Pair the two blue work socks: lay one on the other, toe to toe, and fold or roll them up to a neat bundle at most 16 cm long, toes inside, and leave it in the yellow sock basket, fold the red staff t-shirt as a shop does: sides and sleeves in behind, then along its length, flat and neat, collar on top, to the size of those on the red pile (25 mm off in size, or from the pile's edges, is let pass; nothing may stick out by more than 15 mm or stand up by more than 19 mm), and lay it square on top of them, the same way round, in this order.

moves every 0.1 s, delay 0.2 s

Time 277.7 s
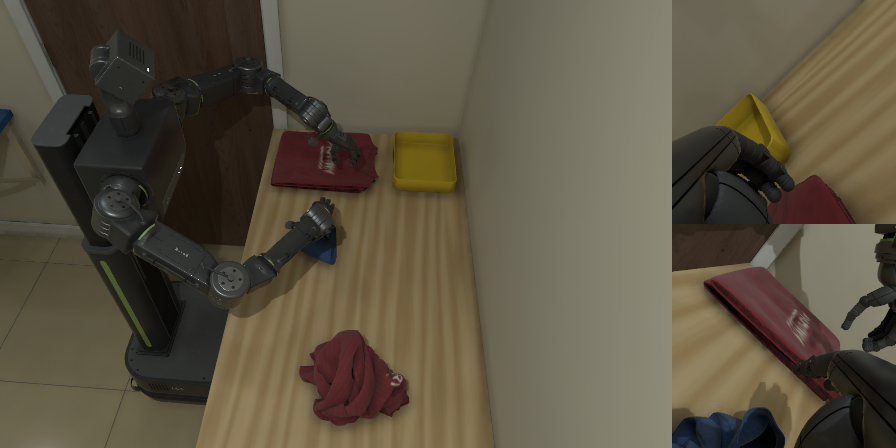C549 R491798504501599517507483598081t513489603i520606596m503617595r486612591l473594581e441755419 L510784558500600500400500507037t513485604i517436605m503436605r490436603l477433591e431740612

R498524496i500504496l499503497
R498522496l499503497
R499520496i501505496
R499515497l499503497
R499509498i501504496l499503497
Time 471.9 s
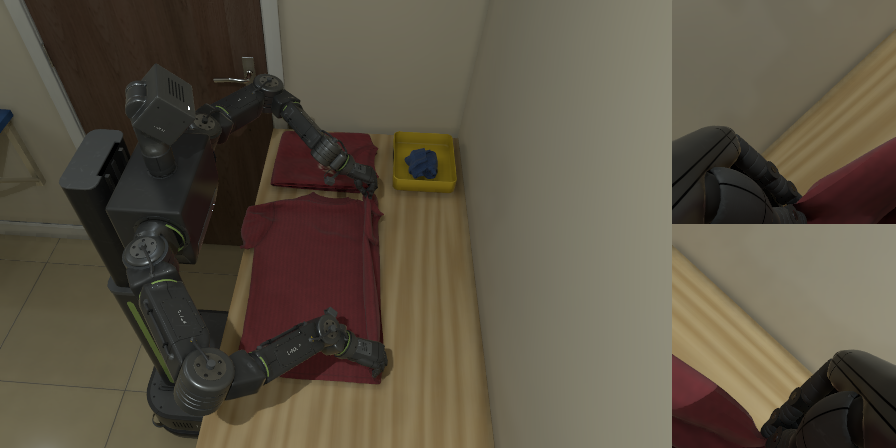C549 R529795392519598499598481493000t511537604i518541605m503542606r489538602l476539592e445726348 L529786524519598499402519507000t513466605i518455606m503460606r490462602l476460592e449739585

R489506500499500495500 L482509502499500495500
R483509501499500492500 L473514502499500492500
R480511502500500490500 L469517503499500491500
R480513502500500490500 L469519502499500490500
R482514502500500490500 L472521502499500490500
R486515501499500490500 L478521501499500491500
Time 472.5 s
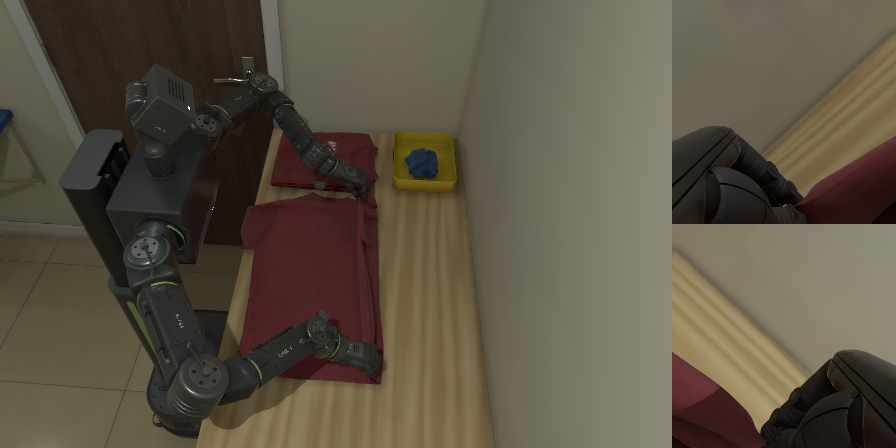C549 R524799392528596498596472493000t511537604i518541605m503542606r489538602l476539592e440731346 L520791525528596498404528507000t513466605i518455606m503460606r490462602l476460592e442740589

R489515501499500491500 L483522501499500491500
R491516500499500492500 L487523501499500492500
R492516500500500492500 L488525501499500492500
R493516501500500492500 L489525500499500493500
R494515501500500492500 L490523500499500493500
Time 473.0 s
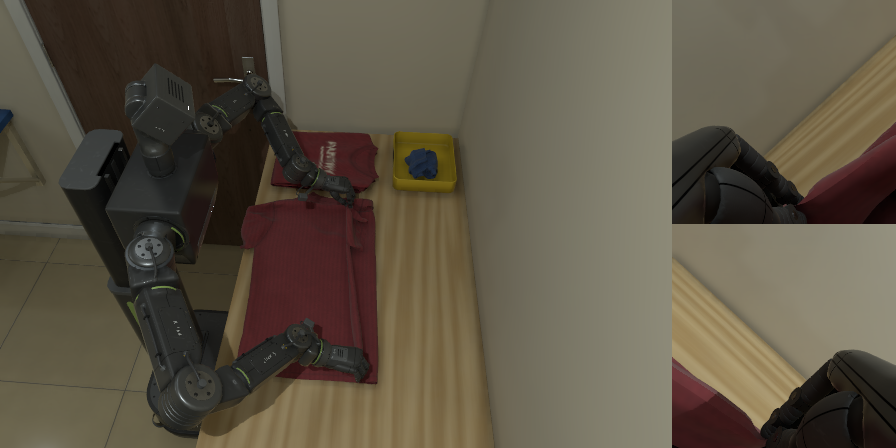C549 R519805392540591497591460493000t511537604i518541605m503542606r489538602l476539592e437737345 L513800526541591497409541506000t513466605i518455606m503460606r490462602l476460592e437744590

R495514501499500493500e504510504 L492521500500500493500
R495512501500500495500 L494518501500500494500
R497508501500500497500 L496512501
hold
R499501500500500499500
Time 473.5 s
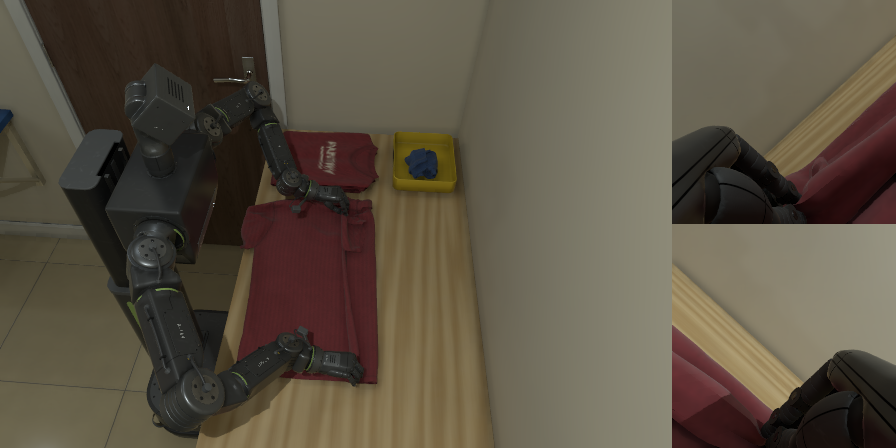C549 R517811392549587497587451494000t511537604i518541605m503542606r489538602l476539592e437741346 L510810526549587497413549506000t513466605i518455606m503460606r490462602l476460592e436749589

hold
hold
hold
R497499500500500502500t507534477i497479488m502488493r500502500l500502500 L497499500500500501500t506463476i497524488m502510494r499498500l500498500
R496498501500500504500t504515491i499495496m501500497r499510501l498509501 L495499500500500502500t502482490i499507496m501498498r499492500l498490501
R494498501500500505500t502490500i500514501m501515500r499518501l499518501 L493498500500500503500t500507499i499491499m500485500r498481501l498480501
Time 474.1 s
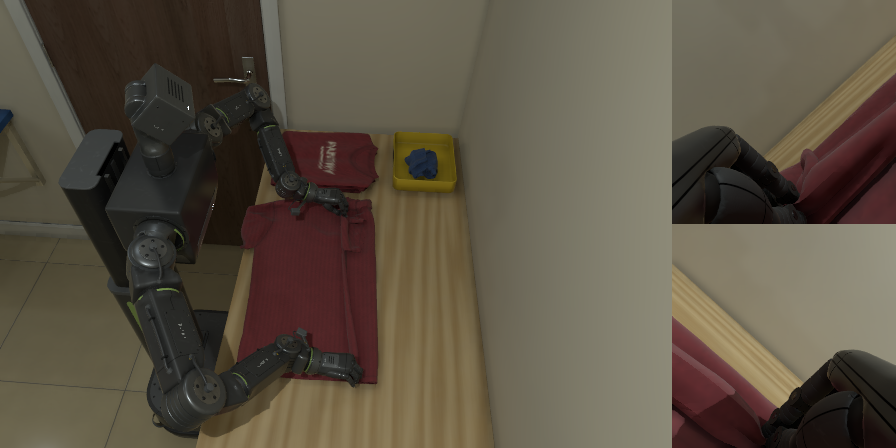C549 R517812393550587497586450494000t511537604i518541605m503542606r489538602l476539592e437742346 L510810526550587497414550506000t513466605i518455606m503460606r490462602l477460592e436750589

R493498501500500506500t502480501i500518501m501515500r500519501l500518500 L493498500500500504500t500517500i499484500m501480500r500480500l500481500
R493498501501500506500t503476502i499520500m501517499r501511499 L493498500500500504500t500521501i499484499m501482500r501488500
R494498502501500506500t501484501i499512499m501509499r501508499l501506499 L494498501501500504500t499515501i500490500r501492499l501494499
R496498501t500495500i499504499m500504499l501505499 Lt500505500i500497499m500497500l501497499
Ri500499500 Li500501500
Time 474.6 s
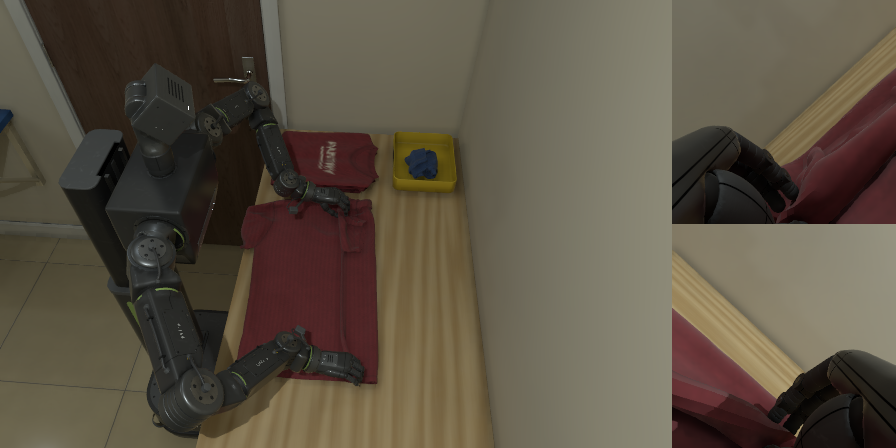C549 R515811393543590497590457493029t513519604i518560606m503560605r489558603l476559592e436740345 L507810526546589497411546506028t513481604i518439606m504440605r489442603l476439592e435748589

Rm500499500 Lt500499500i500501500l501499500
Rt500501500
hold
hold
R493499501500500503500 L495498500500500502500
R488498502500500507500 L492497500500500504500
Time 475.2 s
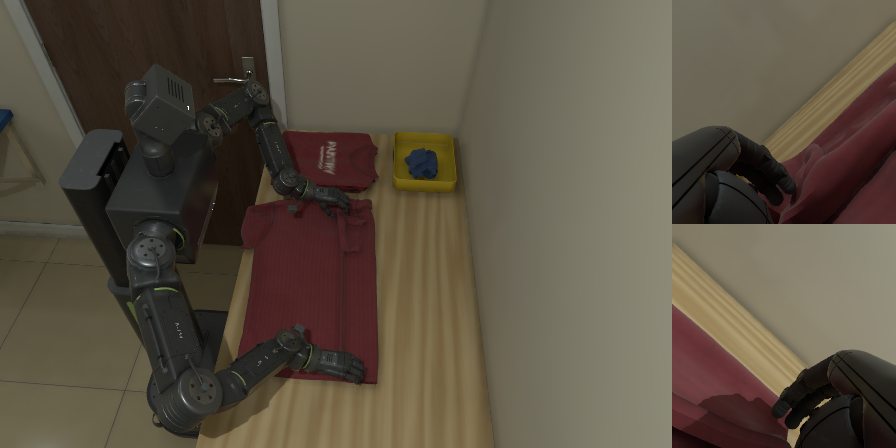C549 R514811393541591497591459493031t513518604i518561605m504561605r490562602l477563592e436739345 L507810526544590497410544506031t513483604i518439605m503439605r489438602l477437592e435748590

R482497503501500511500 L488495501500500507500
R479496503501500513500 L487494501500500508500
R480496502501500513500 L488493501501500508500
R484495501501500511500 L491491501501501508500
R489491498501499509500 L496488505501501508500
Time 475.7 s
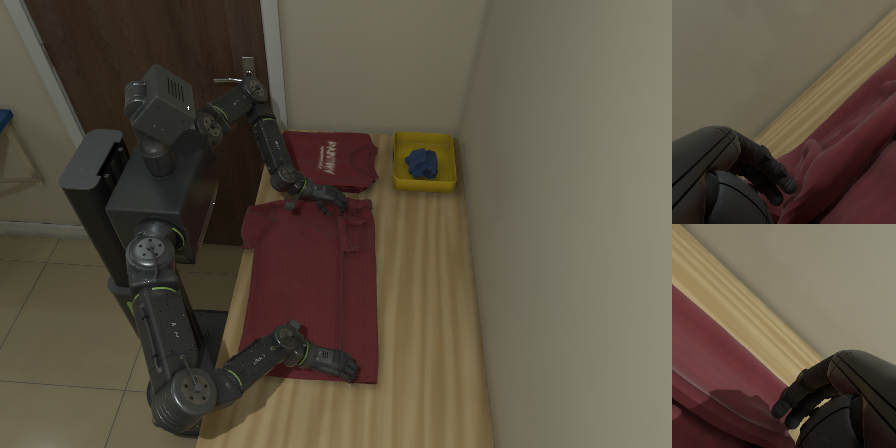C549 R507810394527596498596473493031t513518604i518561605m504561605r490562602l477563592e434736344 L502808526536593498407536506031t513483604i518439605m503439605r489438602l477437592e433744591

R493486494501498506500 L500484509500502508500
R495478487500496504500 L505479517500503507500
R495472481500495503500 L509474524501504507500
R496466475500493503500 L511470531501505507500
R496463472500493503500 L513467535501506506500
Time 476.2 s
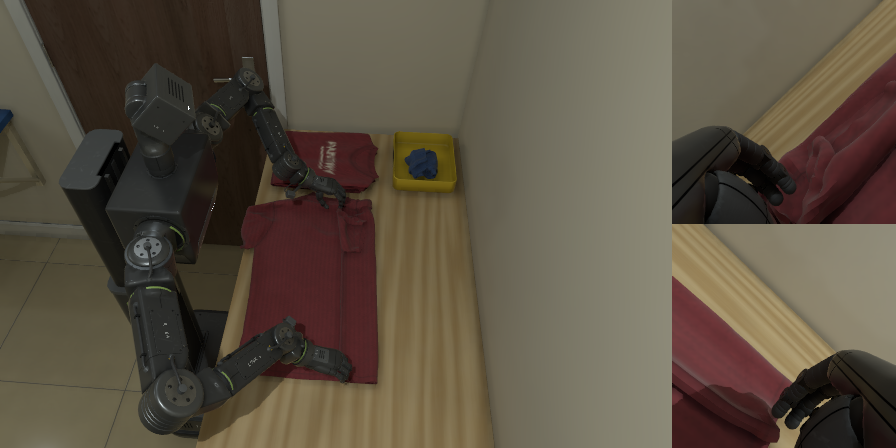C549 R503802389517598499598483497031t513518604i518561605m504561605r490562602l477563592e427731341 L503800533524597498403524511031t513483604i518439605m503439605r489438602l477437592e430736593

R496462472500492502500 L514466537501506506500
R496462473500492501500 L514467536501506505500
R496466475500493501500 L512470533500505504500
R497472479500494501500 L510475527500504503500
R498482486 L506484517500503502500
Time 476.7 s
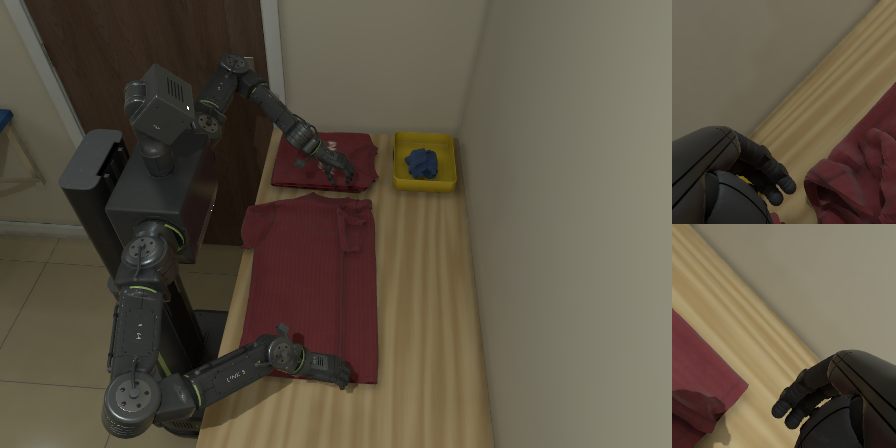C549 R502788379515599501599485507031t513518604i518561605m504561605r490562602l477563592e412727338 L508788546516599497403516518031t513483604i518439605m503439605r489438602l477437592e421726596

R499491493 L503492509
hold
hold
hold
hold
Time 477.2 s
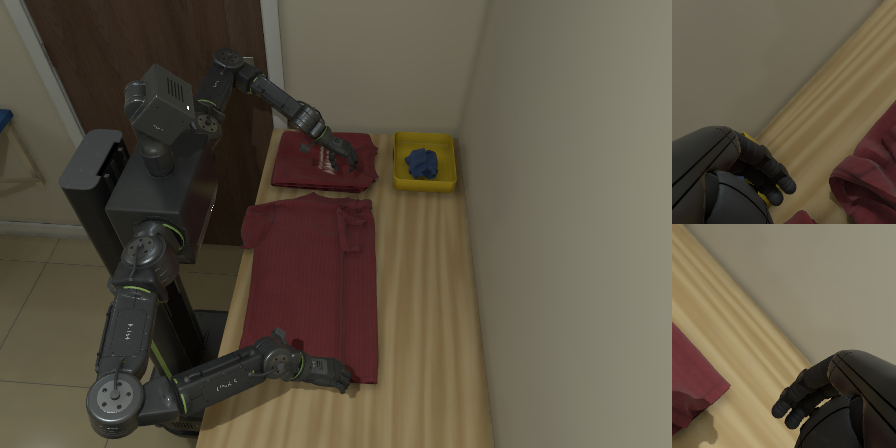C549 R502784375514599502598486510031t513518604i518561605m504561605r490562602l477563592e408727337 L510784551514599497403514521031t513483604i518439605m503439605r489438602l477437592e420724596

hold
L503503491500501501500t500503500i500497500m500497500r500498500l500497500
L507506482501502502500t500505500i500494500m500494500r500495500l500494500
L513509472501503504500t500505500
L516511466501503504500i500497500
L518513461501504504500e540524489
L519515459501504504500
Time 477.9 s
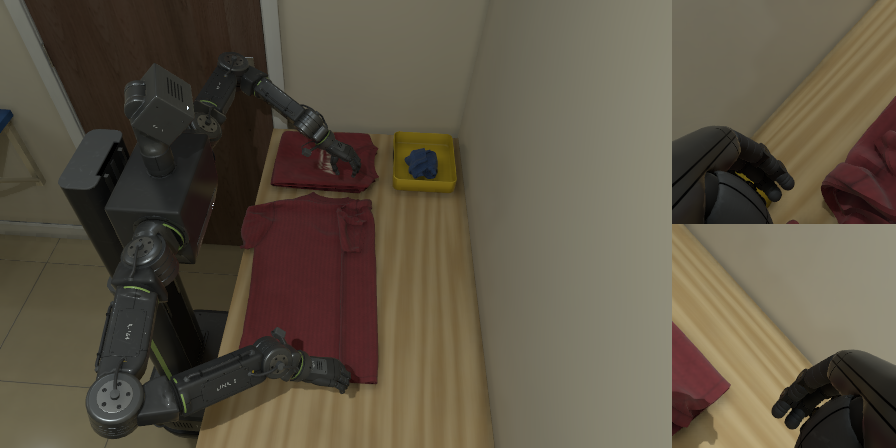C549 R502784375514599501598486510031t513518604i518561605m504561605r490562602l477563592e408727337 L513787543510599497403510524041t513487604i518433605m503433605r489434602l477431592e428730595

L519515458502505505500
L519516459502504505500
L518517462502504504500
L515518466501504503500
L511518474501503502500
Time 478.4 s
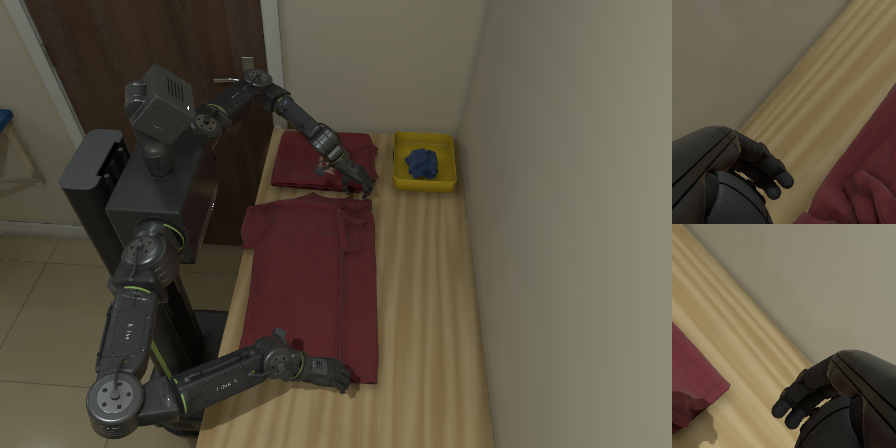C549 R502784375514599501598486510031t513518604i518561605m504561605r490562602l477563592e408727337 L521793528503600499404503529042t513488604i518433605m503433605r489433602l477431592e446740587

L507518482500502502500
L504519491
L501520496
L500521499
L499522500
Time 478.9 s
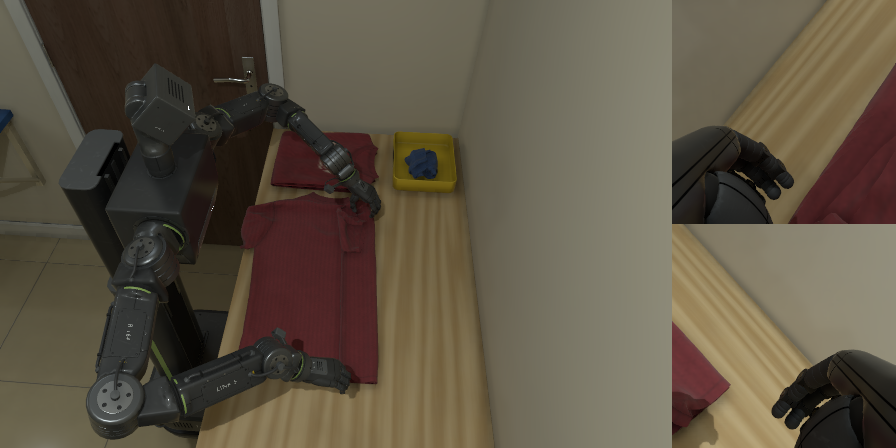C549 R502784375514599502598486510031t513518604i518561605m504561605r490562602l477563592e408727337 L525802519500600500406500533042t513488604i518433605m503433605r489433602l477431592e453746581

L499521501
L499518500
L499512500
hold
hold
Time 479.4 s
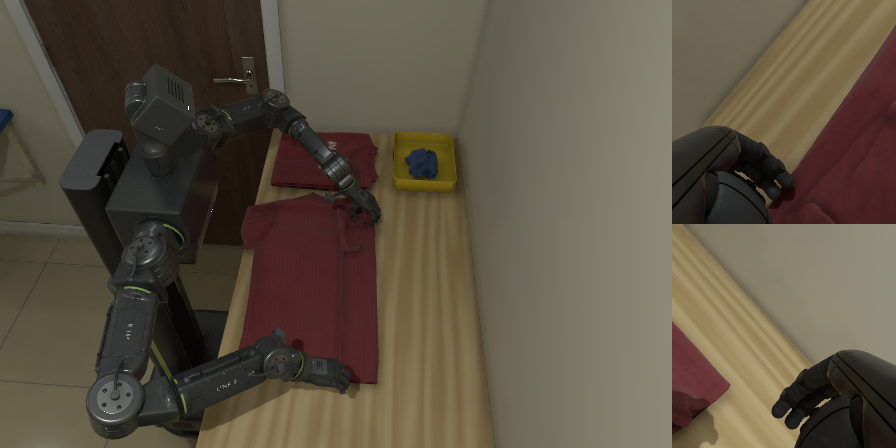C549 R502784375514599502598486510031t513518604i518561605m504561605r490562602l477563592e408727337 L525810518500600500406500533042t513488604i518433605m503433605r489433602l477431592e453750580

hold
hold
L498499501t500494500i500505500m500505500r500505500l500505500
hold
L497499501i500505500m500505500r500505500
Lt500496500i500506500m500505500r500505500l500505500
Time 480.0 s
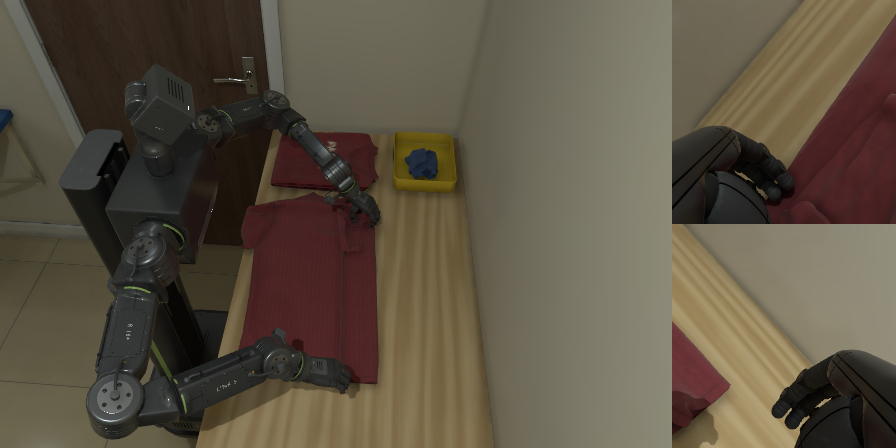C549 R502784375514599502598486510031t513518604i518561605m504561605r490562602l477563592e408727337 L525811518500600500405500533035t513484604i518437606m503436605r489437602l477435592e453750580

L497500501t500496500i500506500m500505500r500505500l500505500
Lt500496500i500506500m500505500r500505500l500505500
L498499501t500496500i500506500m500505500r500505500l500505500
Lt500496500i500506500m500505500r500505500l500505500
Lt500496500i500506500m500506500r500505500l500505500
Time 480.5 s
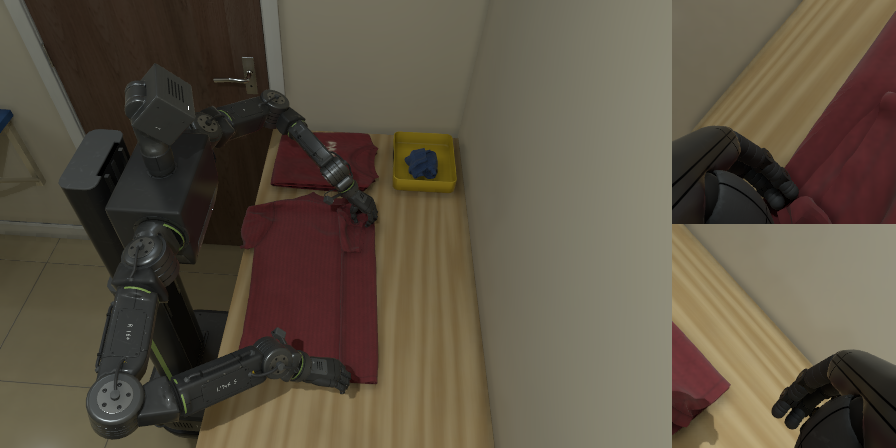C549 R502784375514599502598486510031t513518604i518561605m504561605r490562602l477563592e408727337 L525811519500600500405500533020t513478605i518446606m503444606r489445602l477443592e452750580

Lt500496500i500506500m500506500r500505500l500505500
Lt500495500i500506500m500506500r500505500l500505500
Lt500495500i500507500m500506500r500505500l500506500
Lt500495500i500507499m500506500r500505500l500506500
Lt500494499i500508498m500506499r501505500l500506500
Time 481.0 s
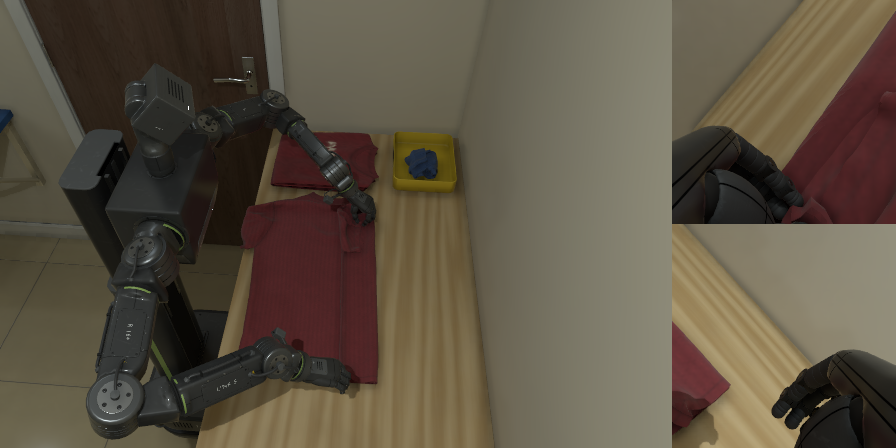C549 R502784375514599502598486510031t513518604i518561605m504561605r490562602l477563592e408727337 L525811519500600500405500533006t513472605i518454606m503453606r489452602l476451592e452750580

Lt500494499m500506499r501505500l500506500
Lt500494500m500506500r500505500l500506500
Lt500494499m500503499r500506500l501505500
Lt502477491i498513494m501507496
Lt505462479i496521489m501511493
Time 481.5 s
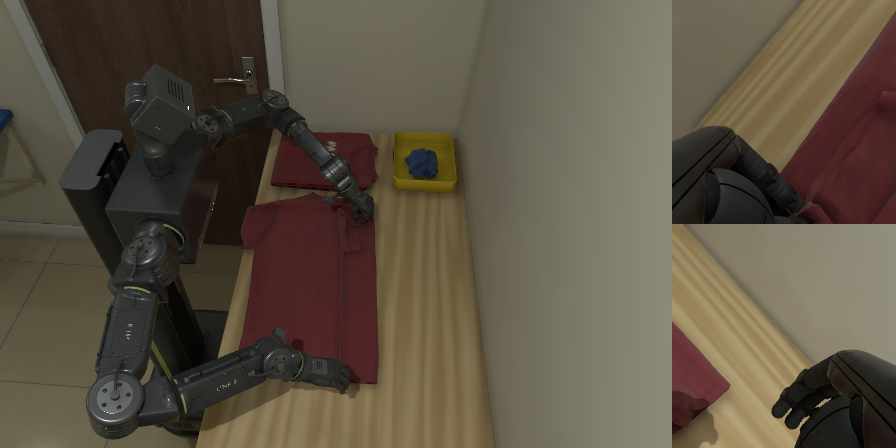C549 R502784375514599502598486510031t513518604i518561605m504561605r490562602l477563592e408727337 L525811519500600500405500533000t512471606i518458605m503458607r489459602l476459592e452750580

Lt507457472i496526485m502514492
hold
hold
Lt506458472
L498495501500500499500
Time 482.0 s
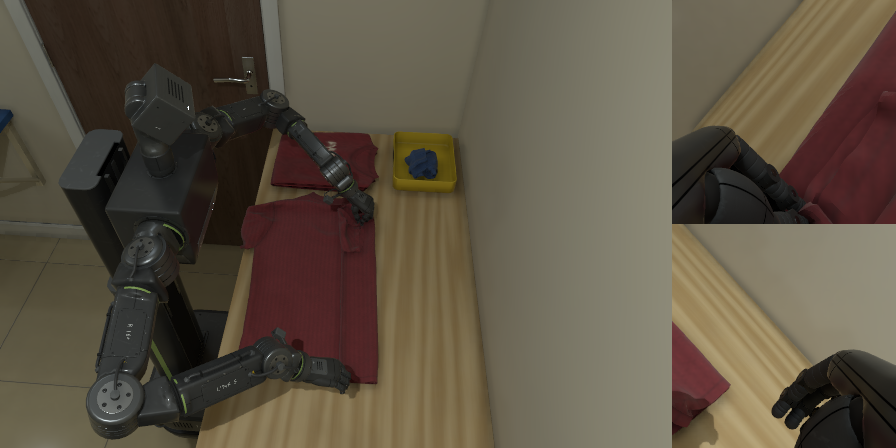C549 R502784375514599502598486510031t513518604i518561605m504561605r490562602l477563592e408727337 L525811519500600500405500533000t513469605i518459605m503461605r490462602l477460592e452750580

L496490501500500498500
L495484501499500497500
L494481502499500496500
L494480502498500496500e493489508
L492480503498500495500
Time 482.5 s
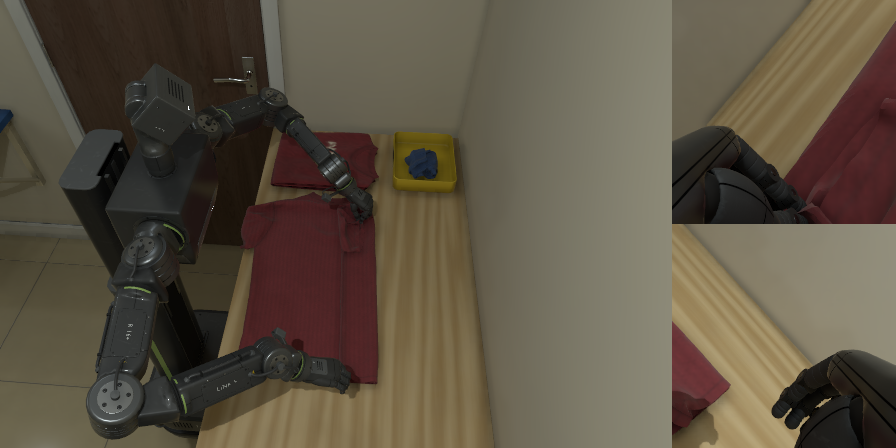C549 R502784375514599502598486510031t513518604i518561605m504561605r490562602l477563592e408727337 L523807519503600499406503533000t513468605i518458605m503462605r490462602l477460592e451748582

L488480503498501495500
L483480504498502495500
L477480505498502495500
L473481506498503494500
L473483506498503494500
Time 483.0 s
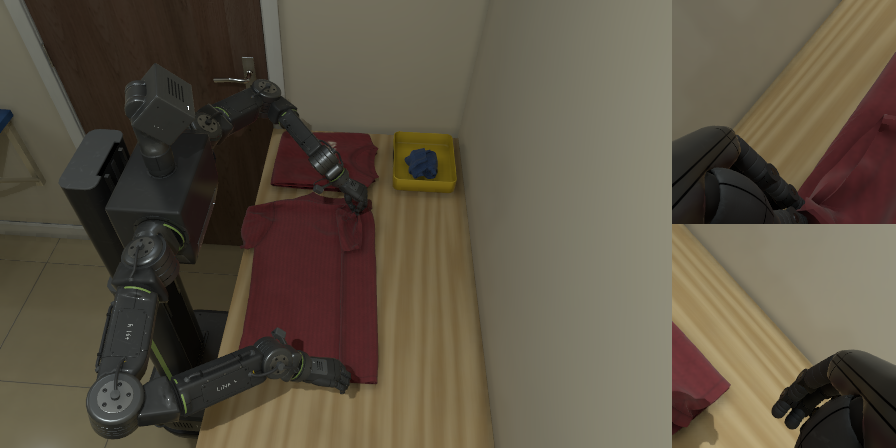C549 R502784375514599502598486510031t513518604i518561605m504561605r490562602l477563592e408727337 L518798520510599496407511534000t513467605i518458606m503462605r490462602l477460592e445743587

L476485505498503495500
L484491503
L492495502
L497498501499501500500
Lm501505497
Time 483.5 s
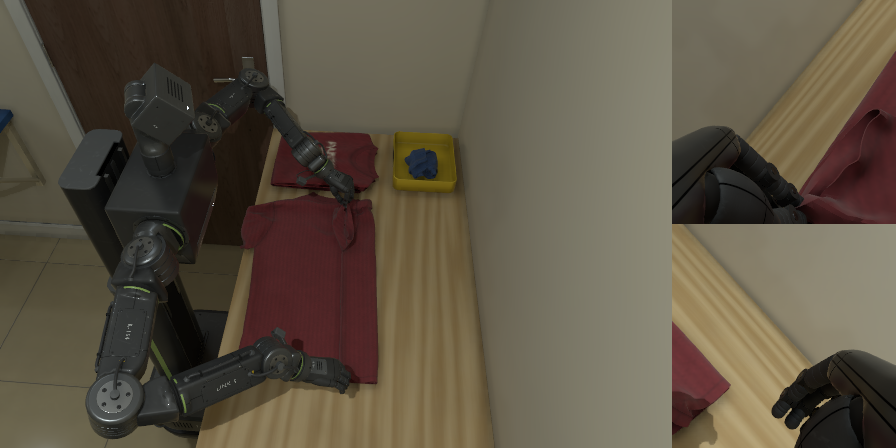C549 R502784375514599502598486510031t513518604i518561605m504561605r490562602l477563592e408727337 L510793522516598494409517537000t513464604i519457606m504467602r490462602l477460592e436738591

hold
hold
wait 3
L498500500
L491501501500503500500
L483503502500506500500
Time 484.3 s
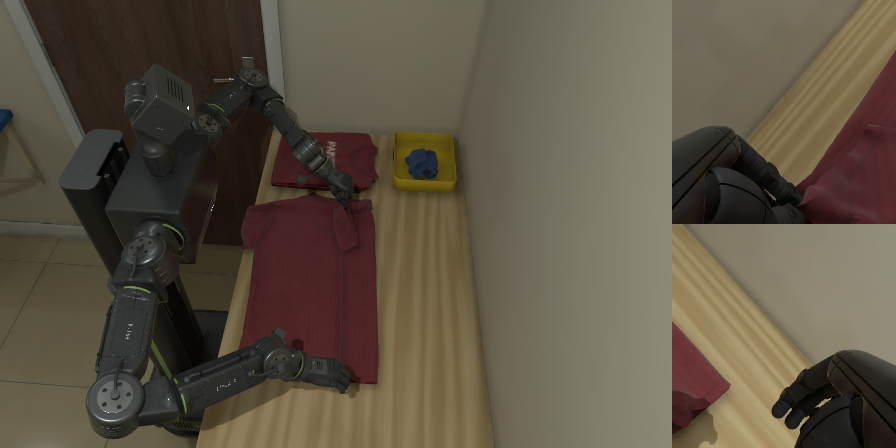C549 R502784375514599502598486510031t513518604i518561605m504561605r490562602l477563592e408727337 L510793522516598493409518537000t513464604i519457606m504468601r490462602l477460592e436738592

L475505502500510500500
L470506502500512500500
L468508503500513500500
L468509503500512500500
L470511503500512500500
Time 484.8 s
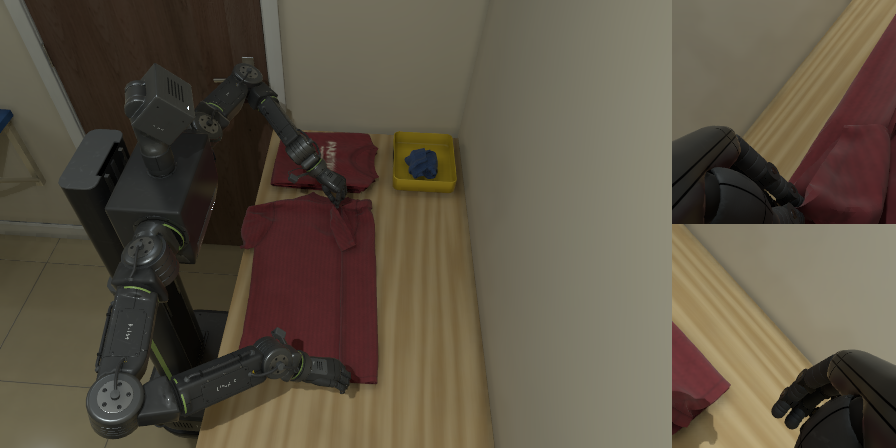C549 R502784375514599502598486510031t513518604i518561605m504561605r490562602l477563592e408727337 L500795523515598491415518549000t513464604i519457606m504468601r490462602l477460592e429733594

L473513503500511500500
L475516503500511500500
L476519502500510501500
L477521502500510501500
L478521502500509501500
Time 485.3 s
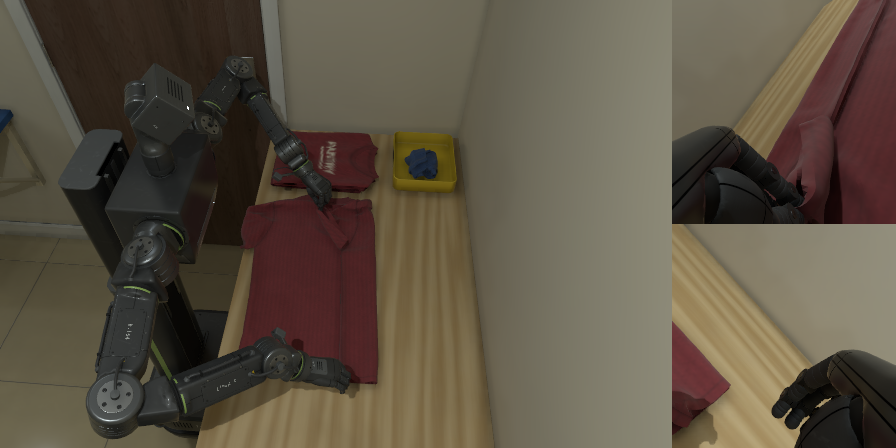C549 R502784375514599502598486510031t513518604i518561605m504561605r490562602l477563592e408727337 L490800523514598489423518561000t513464604i519457606m504468601r490462602l477460592e423730595

L481519502500508500500
L484516501500507500500
L489510501
L494505500
hold
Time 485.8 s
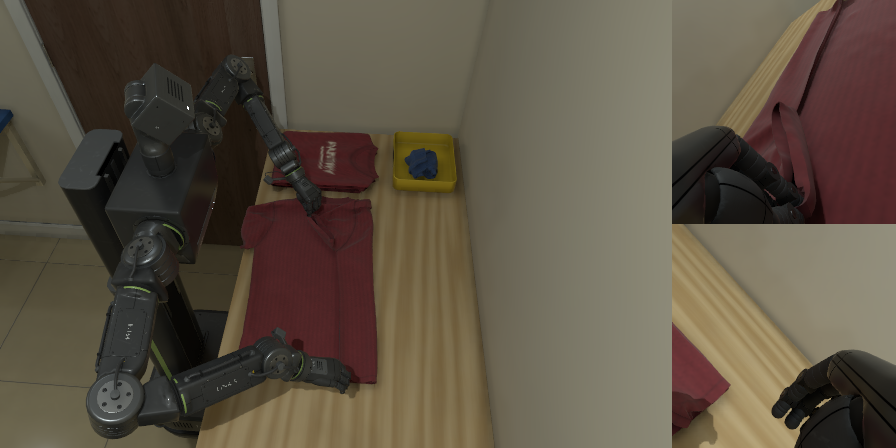C549 R502784375514599502598486510031t513518604i518561605m504561605r490562602l477563592e408727337 L482809524512598488431517571000t513464603i519457606m504468601r490462602l477460592e422730596

hold
hold
hold
hold
hold
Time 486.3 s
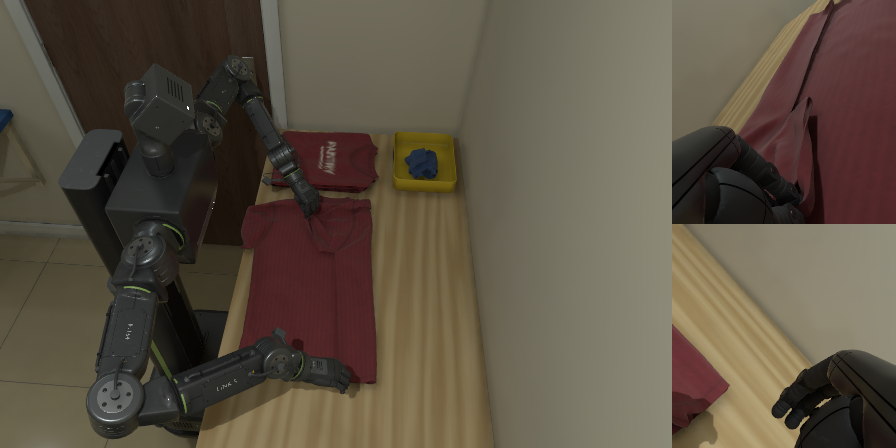C549 R502784375514599502598486510031t513518604i518561605m504561605r490562602l477563592e408727337 L482809524512599488432517571000t513463603i519457606m504468601r490462602l477460592e422730596

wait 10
L501500500
L504501499500499500500
L507501498
L509502498500498500500
L509502498500498500500
L507501499
L504500499500499499500
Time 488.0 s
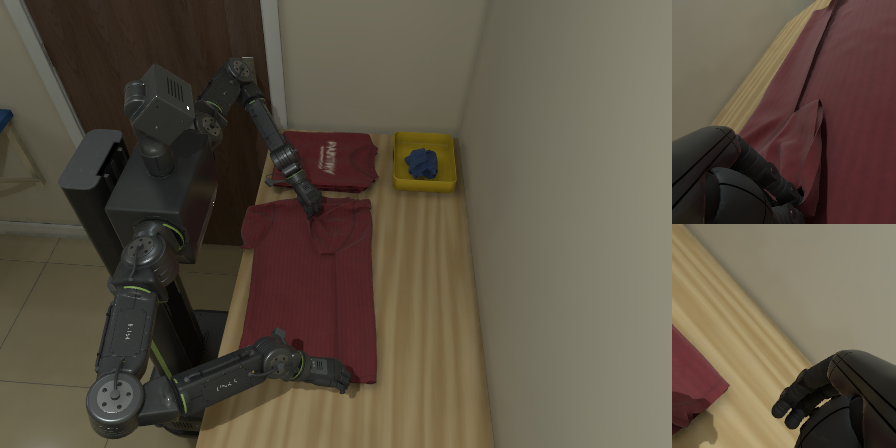C549 R502784375514599502598486510031t513518604i518561605m504561605r490562602l477563592e408727337 L485810523512599488430517569000t513463603i519457606m504468601r490462602l477460592e424732595

L502500500500499499500
L500500500
hold
hold
hold
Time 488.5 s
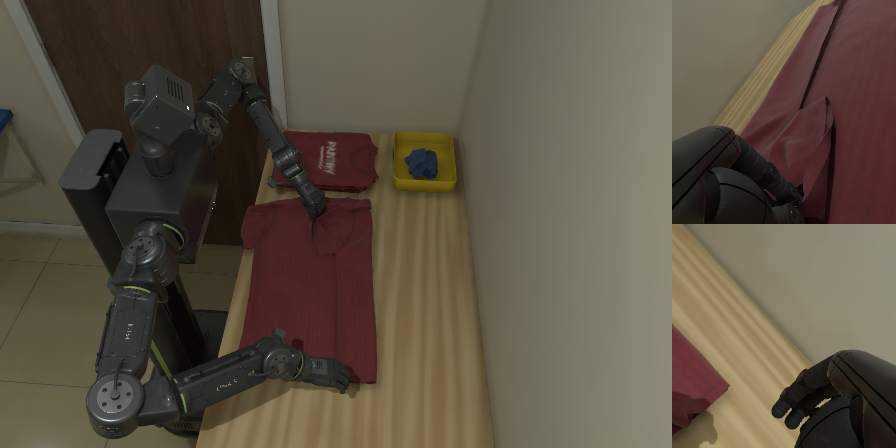C549 R502784375514599502598486510031t513518604i518561605m504561605r490562602l477563592e408727337 L486810523513598488429517569000t513463603i519457606m504468601r490462602l477460592e425733595

Lt505467478i496524487m500501499r499498500l499498500
Lt502485492i498508496m499489503r499492500l497490501
Lt500510500i499488500m499475505r498480501l498480501
Lt500520501i499483500m499474505r500481501l500479500
Lt500525502i499482498m500477503r501488500l502487499
Lt500517501i500489498m500485500r501492499l501494499
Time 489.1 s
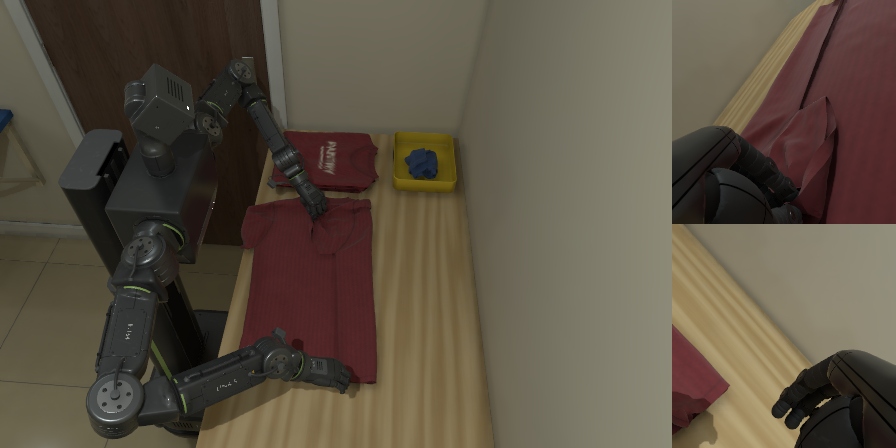C549 R502784375514599502598486510031t513518604i518561605m504561605r490562602l477563592e408727337 L486810523513598488429517569008t513469603i518447606m503450605r488446603l475443593e425733595

Lt500505500i500497499m500493499l501497499
hold
Lm500501500
hold
Li500501501m500502501
hold
Lt500499500m500501500
